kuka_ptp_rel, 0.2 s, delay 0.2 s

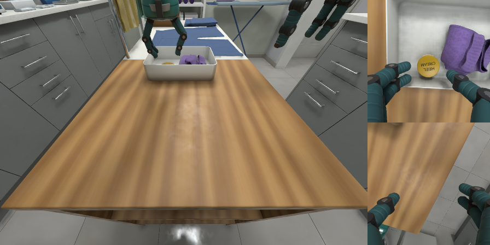R joints 81 65 -64 99 89 -89 115, 491 -242 166, 5 0 -100, 44 -90 2, 95, tips 0 -57 146, 12 56 146, -12 56 147. L joints 99 26 -94 52 -84 66 -42, 630 57 90, 21 0 -98, 1 -100 1, 56, tips 0 37 145, 12 -36 146, -12 -36 147. Torso joints 480. Base. Head 0 48. Camera 187 0 232, 67 0 -74, 0 -100 0

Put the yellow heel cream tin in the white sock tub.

L: PTP_REL {A1 0.71, A2 8.06, A3 0.15, A4 10.38, A5 0.56, A6 1.21, A7 2.01}
L: GRIP(56.7)
